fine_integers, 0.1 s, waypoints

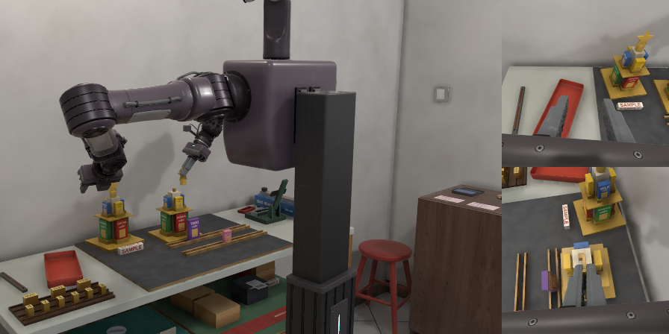R 646 -181 247, 11 62 -77, 99 -17 0, 3. L 520 277 288, 80 -17 -58, -21 -98 0, 43. Base. Camera -826 1077 653, 66 -73 -19, -74 -67 1
64634,-18059,24670,-19944,-16811,-7133,297,51965,27718,28849,26911,-2855,13890,4256,0,0,0

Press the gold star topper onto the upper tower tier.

64861,-13835,24695,-19606,-17116,-6991,48,52009,27680,28839,26908,-2857,13885,4255,-9,8,-1
